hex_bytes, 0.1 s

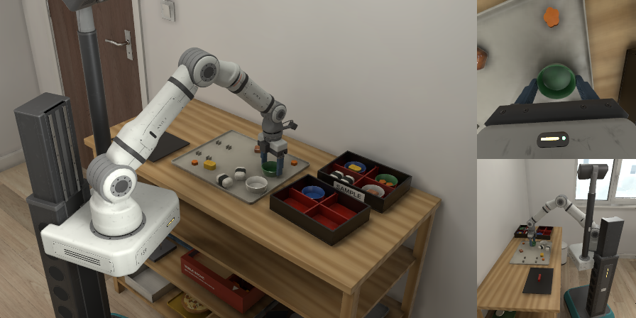R 120 1042 1672, 1 100 0, 59 0 -81, 75. Base. Camera 1073, 0 52 86, 100 0 0

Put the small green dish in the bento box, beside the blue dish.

8018017B680080080057C800800800
